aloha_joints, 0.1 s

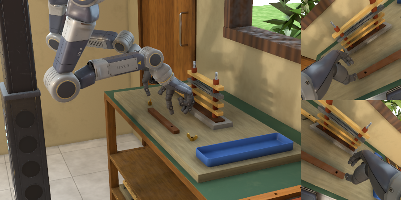R joints 37 -17 -43 107 -12 -58 8, 400 -115 114, -2 7 -100, 100 -3 -2, 32, tips 15 23 124, 24 70 125, 7 71 126, -10 40 66, -22 39 59. L joints 77 32 -122 106 1 -62 55, 405 116 113, -2 -7 -100, -100 3 2, 33, tips 15 -23 124, 23 -70 125, 6 -72 126, -10 -40 66, -22 -39 59. Torso joints 743. Base. Camera -256 -1491 675, 35 88 -32, 93 -38 -2
[1.341, 0.556, -2.122, 1.845, 0.009, -1.079, 0.960, 0.35, 0.015, -0.023, 0.124, 0.023, -0.070, 0.125, 0.006, -0.072, 0.126, -0.010, -0.040, 0.066, -0.022, -0.039, 0.059, 0.641, -0.293, -0.755, 1.861, -0.210, -1.012, 0.137, 0.33, 0.015, 0.023, 0.124, 0.024, 0.070, 0.125, 0.007, 0.071, 0.126, -0.010, 0.040, 0.066, -0.022, 0.039, 0.059, 0.743, 0.000, 0.000, 0.000]

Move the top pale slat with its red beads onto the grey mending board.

[1.174, 0.535, -1.854, 1.870, 0.112, -1.200, 0.840, 0.33, 0.015, -0.023, 0.125, 0.023, -0.070, 0.125, 0.006, -0.071, 0.126, -0.010, -0.040, 0.066, -0.021, -0.039, 0.059, 0.649, -0.092, -0.870, 1.886, -0.157, -1.203, 0.260, 0.34, 0.015, 0.023, 0.124, 0.024, 0.070, 0.125, 0.007, 0.071, 0.126, -0.010, 0.040, 0.066, -0.021, 0.039, 0.059, 0.743, 0.000, 0.000, 0.000]
